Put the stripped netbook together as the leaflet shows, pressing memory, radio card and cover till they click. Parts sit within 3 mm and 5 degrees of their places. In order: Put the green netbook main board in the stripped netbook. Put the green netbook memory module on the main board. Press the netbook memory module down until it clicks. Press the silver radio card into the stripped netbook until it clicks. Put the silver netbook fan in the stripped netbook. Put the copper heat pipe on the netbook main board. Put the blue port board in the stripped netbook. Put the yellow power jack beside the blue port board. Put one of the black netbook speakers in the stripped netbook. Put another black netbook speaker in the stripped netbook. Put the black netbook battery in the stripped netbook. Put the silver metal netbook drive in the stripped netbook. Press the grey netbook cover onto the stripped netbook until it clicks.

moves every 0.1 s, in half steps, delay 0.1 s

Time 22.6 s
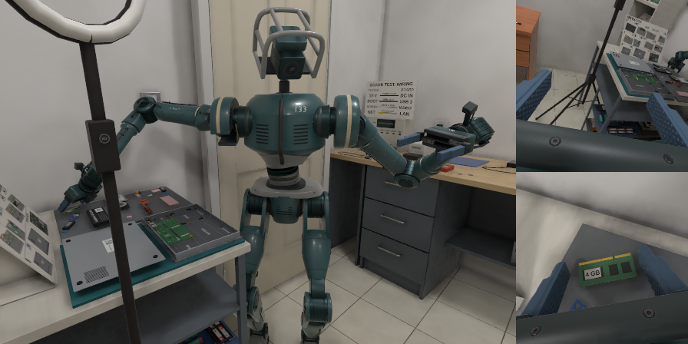C516 R322608506429567524532500595079e392520540 L601541430408514465463489592110e639580506

R502510499
R500504500
hold
hold
R500502500501500497478
hold
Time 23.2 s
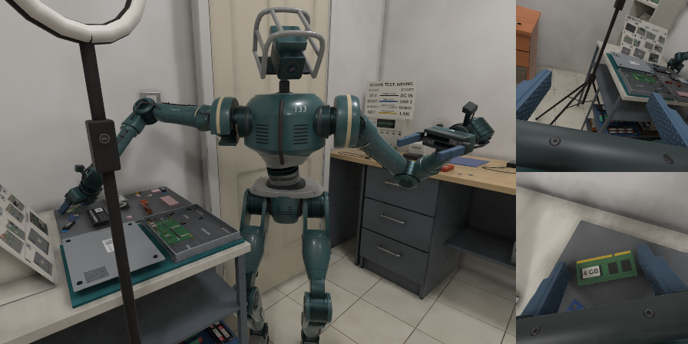C516 R322609506430567524532500595075e392521540 L601541430408514465463489592110e639580506

hold
hold
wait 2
R500500500 L500496500
R500490500e501492502 L500486500e500486500
R500474500e501476502 L500474500e498472501
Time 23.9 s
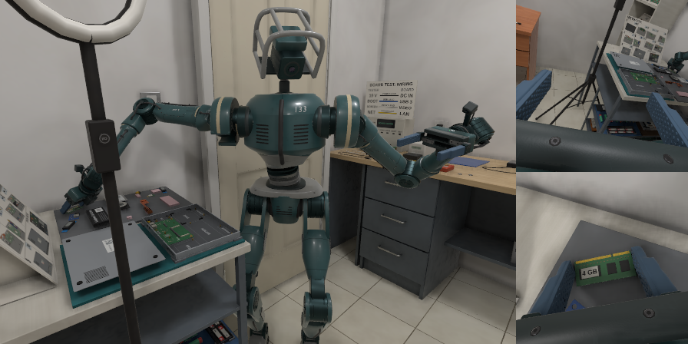C516 R322608506430567524532500595066e392520540 L601541430408514465463489592110e639579506

R500460500e500462500 L500462500e500460500
R500450500e501454502 L500452500e503456497
R500450500e502454504 L500450500e503456497
R500456500e501458502 L500456500e500458500
R500458500e500460500 L500458500e500458500
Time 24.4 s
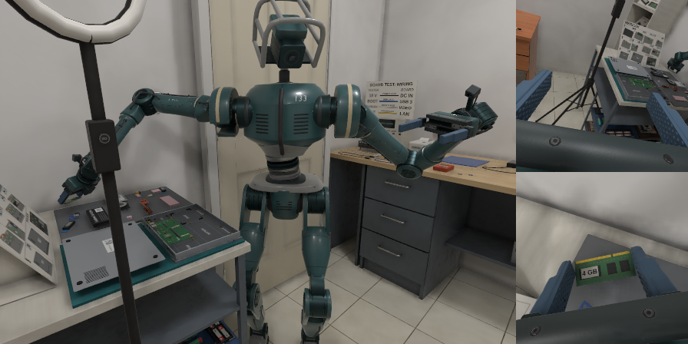C516 R322597506430567524532500595066e393509541 L601529430408514465463489592110e639568505

R500458500e500458500 L500458500e500458500
R500460500e499460498 L500460500e500460500
R500462500e499462498 L500462500e498462501
R500462500e499460498 L500462500e498460501
R500458500e499458498 L500460500e501458502
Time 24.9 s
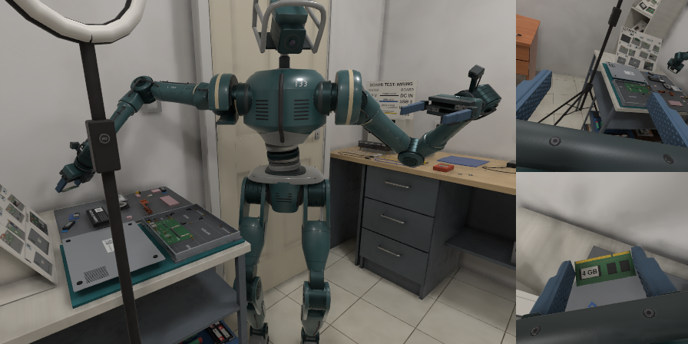C516 R322585506430567524532500595066e393498541 L601518430408514465463489592110e639557505

R500458500e500460500 L500460500e500460500
R500462500e500462500 L500462500e498462501
R500472500e498468494 L500472500e493464505
R500488500e498482494 L500486500e496480506
hold
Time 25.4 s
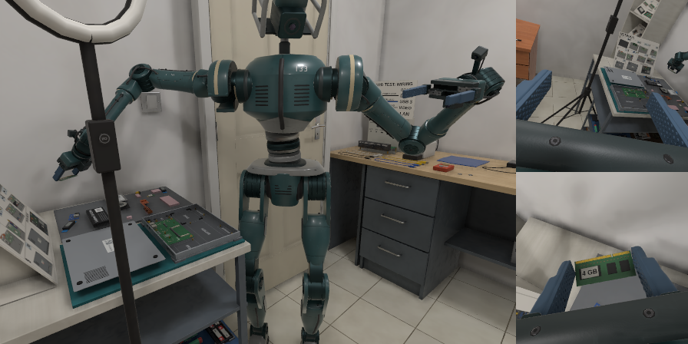C516 R322576506430567524532500595066e392488540 L601508430408514465463489592110e639547506

R500500500
L500498500
hold
hold
R510498494500498500500
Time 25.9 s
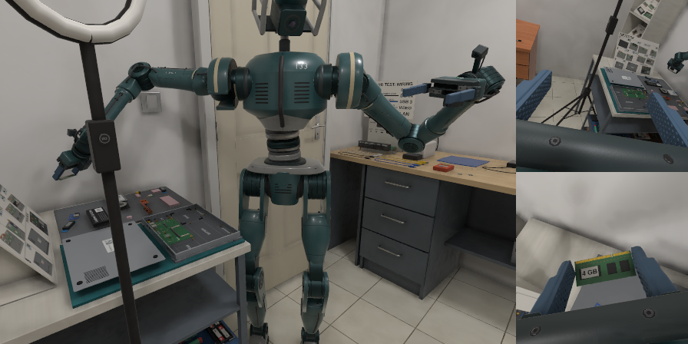C516 R322576506430567524532500595066e392489540 L601508430408514465463489592110e639547506

R525496488498494501500
R549492476498488501500
R574490464500482500500
R589490453500480500500
R594490449500478500500
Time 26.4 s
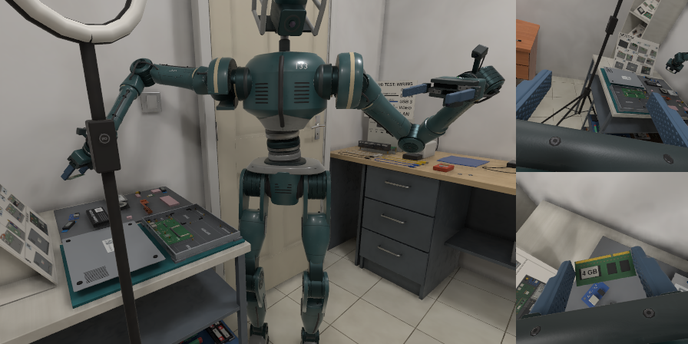C516 R338574499427567514520500598066e394484543 L601508430408514465463489592110e639547506

R596490448500476500500
R598494449500476500500
R600498449500476500500
R599500447500476500500
R598502449500476500500
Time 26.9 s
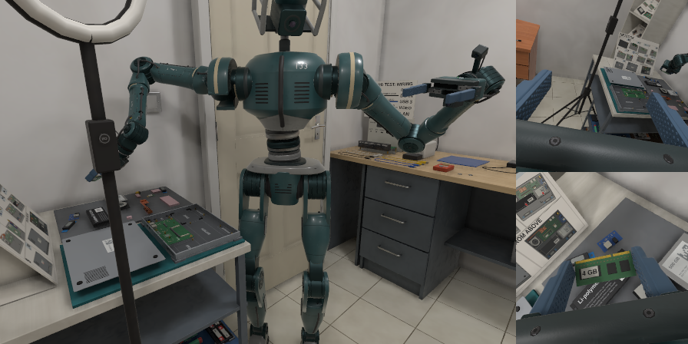C516 R365572485426567497497500600066e393485542 L601508430408514465463489592110e639547506

R598504449500476500500
R600508449500476500500
R600512449500476500500
R598516449500476500500
R598518449500476500500
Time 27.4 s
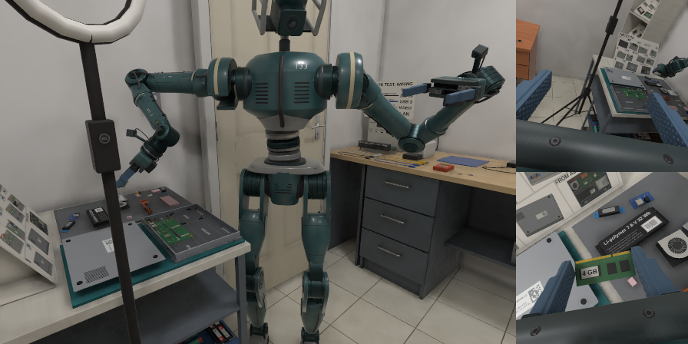C516 R393574472428567481474500597066e390499532 L601508430408514465463489592110e639547506

R596522450500476500500
R594530451500476500500e508586439
R593540454500478500500e514586434
R589546453500478500500
R588554456500478500500
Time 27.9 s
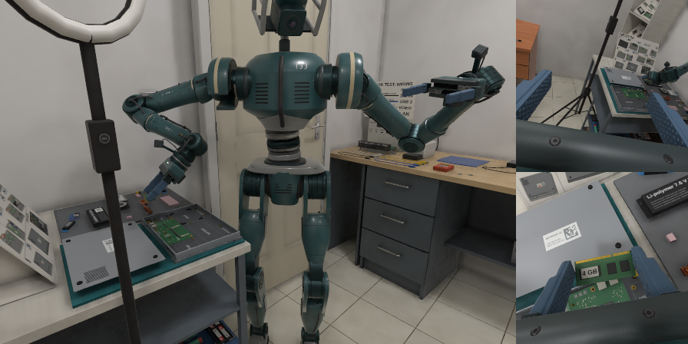C516 R418583460434567466454500589066e394523516 L601508430408514465463489592110e639547506

R589556458500478500500
R580554463500480500500
R565550469499484498500
R543540478499490498500
R521526489500494500500
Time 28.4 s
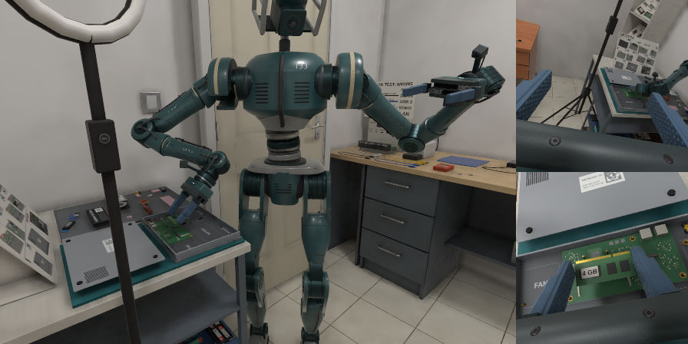C516 R438597451440567456441501581066e404540505 L601508430408514465463489592110e639547506

R507514497
R502504499
hold
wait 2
R501502502
R499506503
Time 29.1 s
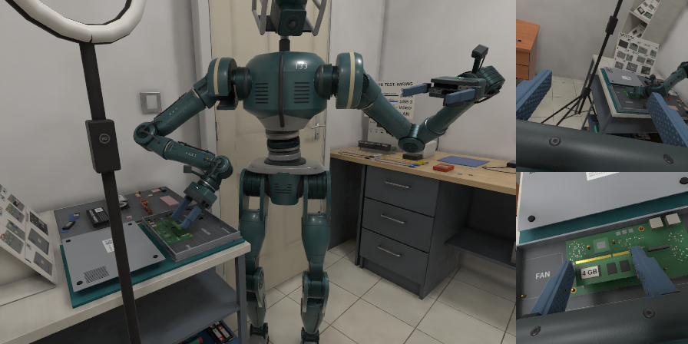C516 R439599450440567455440500580066e405541504 L601508430408514465463489592110e639547506

R500512504
R500516504501500497500
R502518504
R499518503
R500514500
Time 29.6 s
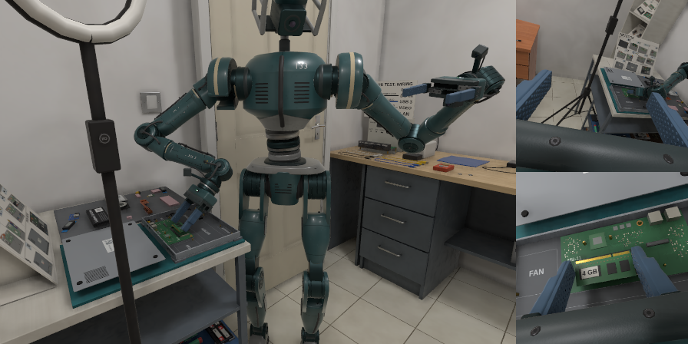C516 R439602451441567455440501580066e405542505 L601508430408514465463489592110e639547506

R500508500
hold
hold
R500502500500500500510
R500502500500500500508
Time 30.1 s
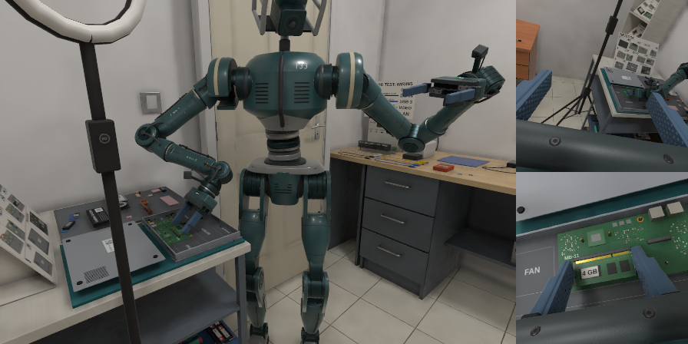C516 R439604451441567455440501580068e406542505 L601508430408514465463489592110e639547506

hold
hold
R500498500
R500492500
R500490500500500500460
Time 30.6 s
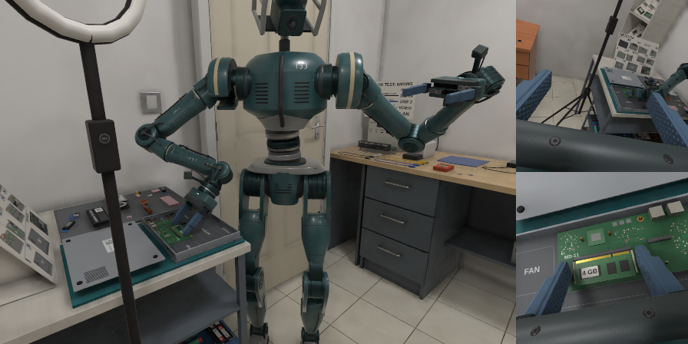C516 R439603451441567455440501580074e405542505 L601508430408514465463489592110e639547506

R500492500500500500460
R500496500500500500465
R501502502
R501504502
R501506502
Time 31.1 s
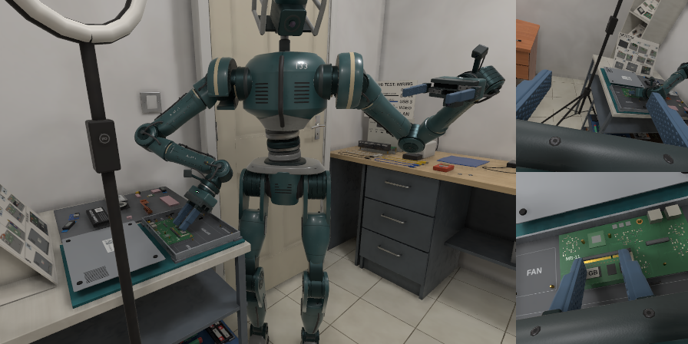C516 R439603451441567455440500580030e405542505 L601508430408514465463489592110e639547506

R500508500
R502510499
R500512500
R499518503502500499500
R499520503
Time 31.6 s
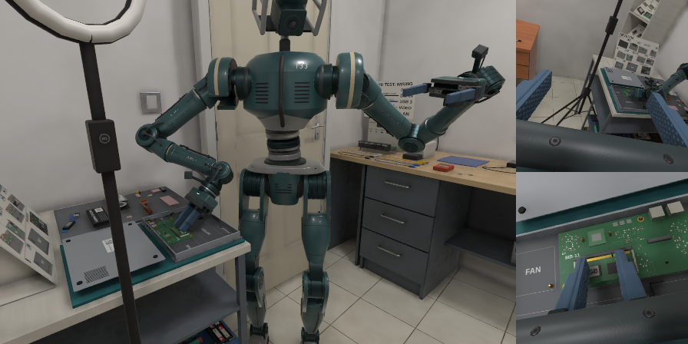C516 R439604451440566455440501580030e406543505 L601508431408514465463489592110e639547506

R499522503
R499522503
hold
hold
R500516504
R500508504
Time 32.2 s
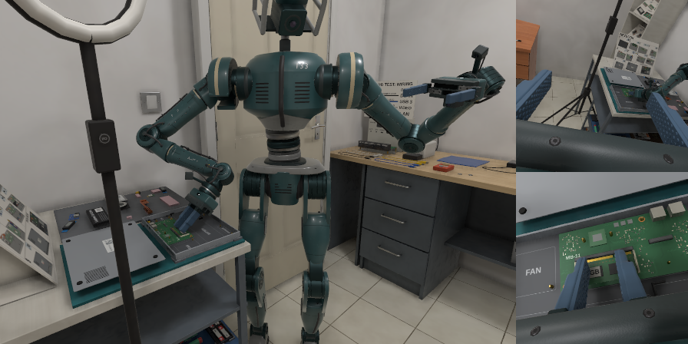C516 R439604451440566454440501580030e406543505 L601509431408514465463489592110e639547506

R497492503
R497474503
R496460506
R492460516499502498504
R478466537501502497500
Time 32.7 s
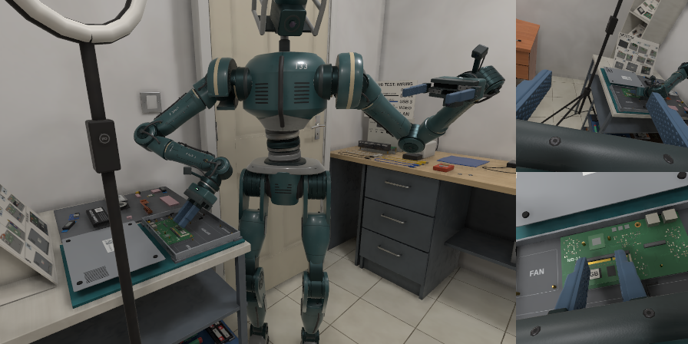C516 R438598452441568456440500580030e403540506 L601508430408514465463489592110e639547506

R464474560
R452480580502502499500
R447484588502504499500
R445490593501504497500
R443494594503504497500
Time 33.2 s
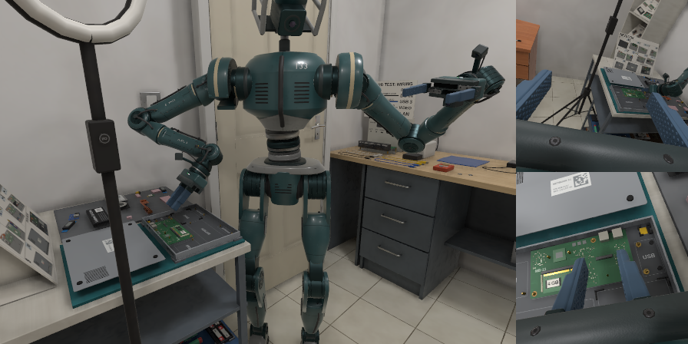C516 R426592471441569458442500581034e393522523 L601508430408514465463489592110e639547506

R443498594
R445500593502502499500
R444502596501504497500
R443502594503504497500
R443502594503504497500
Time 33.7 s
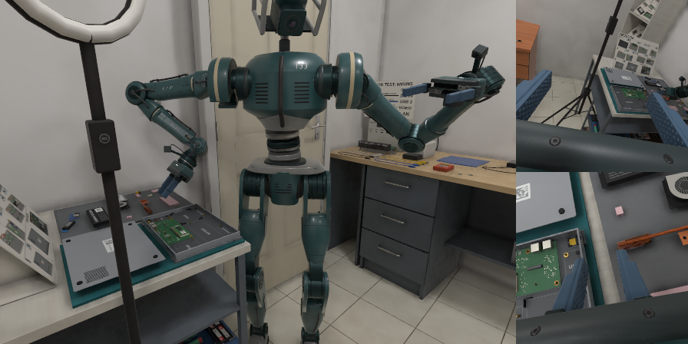C516 R411592497442571460444501583034e391498535 L601508430408514465463489592110e639547506

R444504596
R444508596504504498500e507454512
R445512593503504497500
R444518592501504497500
R447524593
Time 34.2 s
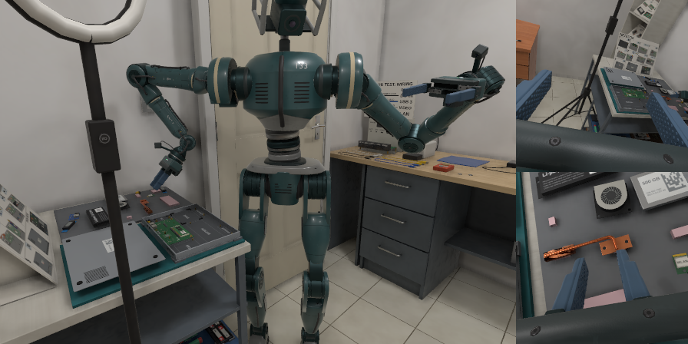C516 R395594522442573463447501585034e392487538 L601508430408514465463489592110e639547506

R451524582504502498500
R459524569503504497500
R474520547
R485516526
R494508511
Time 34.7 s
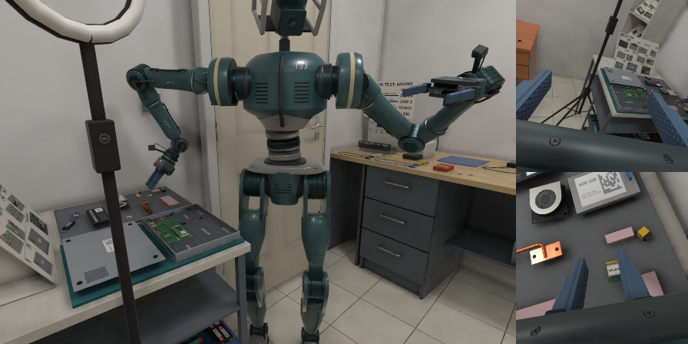C516 R384600540443574465449501586034e391491537 L601508430408514465463489592110e639547506

hold
hold
hold
R499506498
R498514496
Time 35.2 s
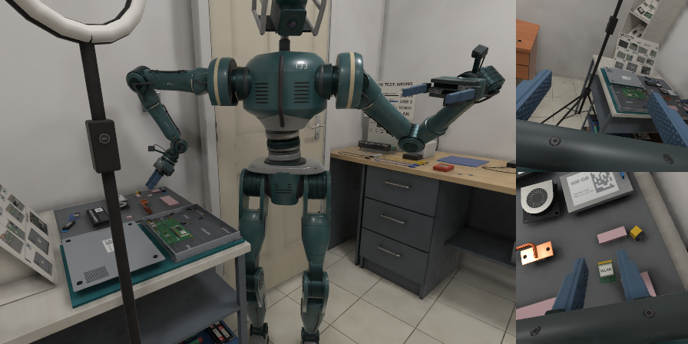C516 R383601541443574466449500586034e391492537 L601508430408514465463489592110e639547506

R498522496
R497528499501498502500
R499528498
R500522500
R500514500
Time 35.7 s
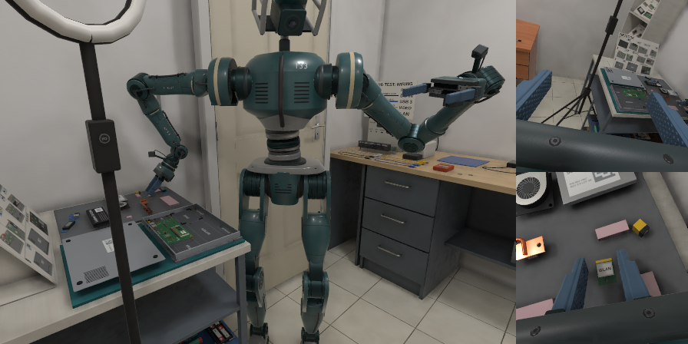C516 R383608540442574465448500586034e391499537 L601508430408514465463489592110e639547506

R500508500
hold
R500502500
R500502500499500498477
hold
hold
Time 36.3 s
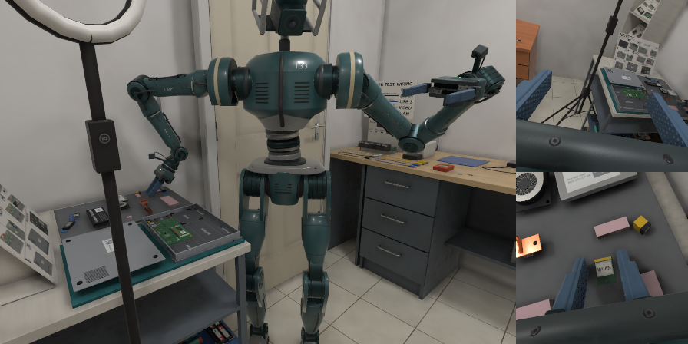C516 R383609540443574465448501586026e391500537 L601508430408514465463489592110e639547506

hold
hold
hold
R500496500
R500488500
R500476500
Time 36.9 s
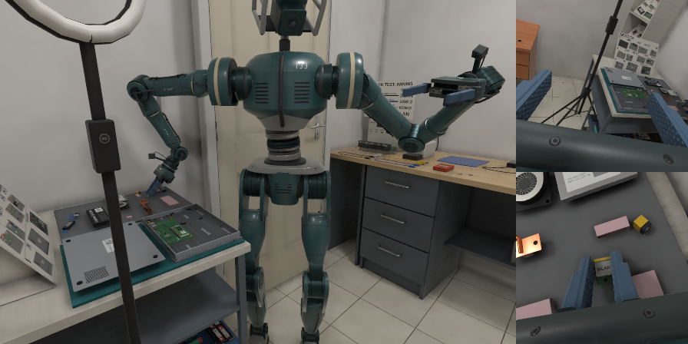C516 R383608540443574465448500586021e391499537 L601508430408514465463489592110e639547506

R501466497
R508462484
R517464467
R528466446500498500500
R538470429500496500500
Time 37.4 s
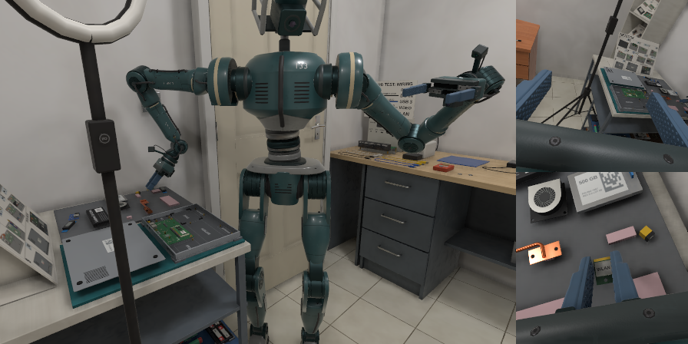C516 R386599536443574465448500586021e392488537 L601508430408514465463489592110e639547506

R545476419
R547480414500496500500
R548486411498496501500
R548492410498496501500
R548496410500496500500
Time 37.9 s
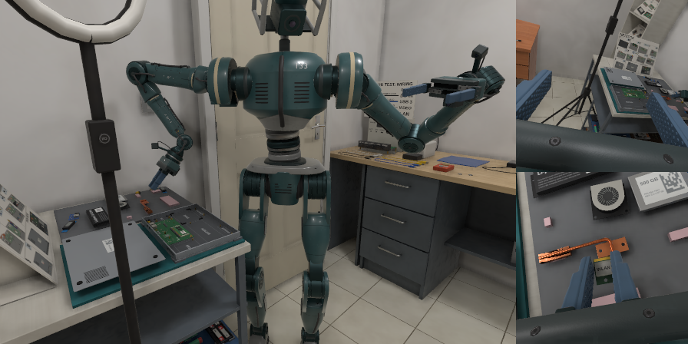C516 R399593513444574464446500584021e392488537 L601508430408514465463489592110e639547506

R548498411500496500500
R548500411498496501500
R550502411498496501500
R548504411
R548506410500496500500
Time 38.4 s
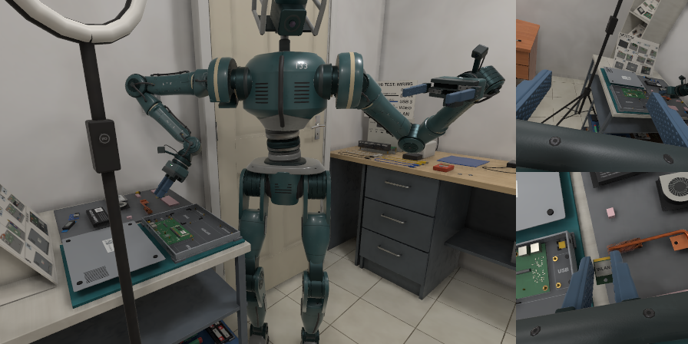C516 R413593489445574462443500582021e391505532 L601508430408514465463489592110e639547506

R548510410
R547514414498496501500e512578439
R540518428e515566442
R531520442
R519518466499498498500
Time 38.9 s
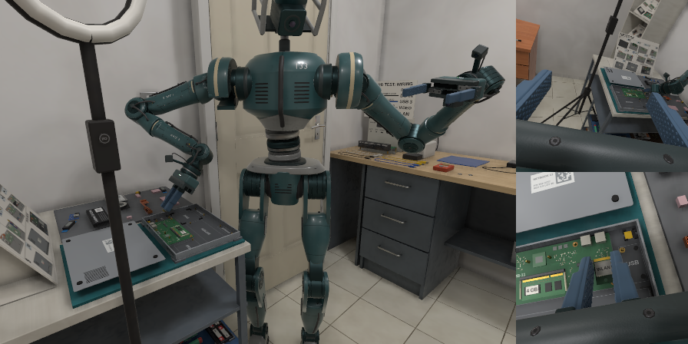C516 R425597467446574460440500580021e394525519 L601508430408514465463489592110e639547506

R508514484
hold
hold
hold
R500504500502500499500
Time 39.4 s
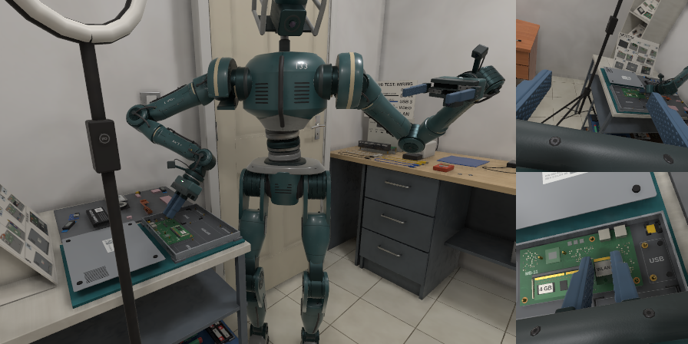C516 R427599464447574459440500580021e395526517 L601508430408514465463489592110e639547506

R500506500
R500510500502500499500
R501516502503500497500
R500518500
R500518500
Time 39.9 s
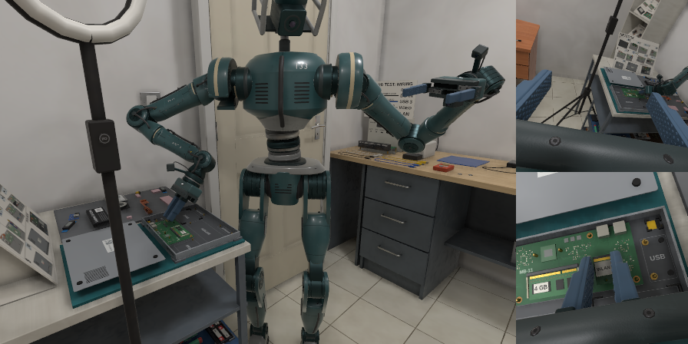C516 R427602464448576461440500580021e395527517 L601508430408514465463489592110e639547506

R500516500
R500512500
R500506500
R500504500
hold
hold
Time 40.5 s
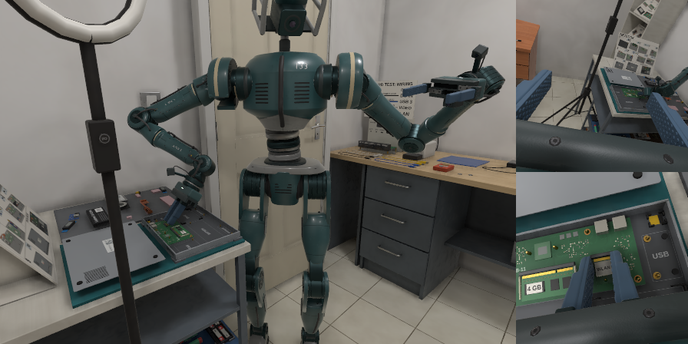C516 R427605464448576461440500580021e396529517 L601508430408514465463489592110e639547506

R500506500
R500508500
R500514500
R500518500
R500520500
R500522500
hold
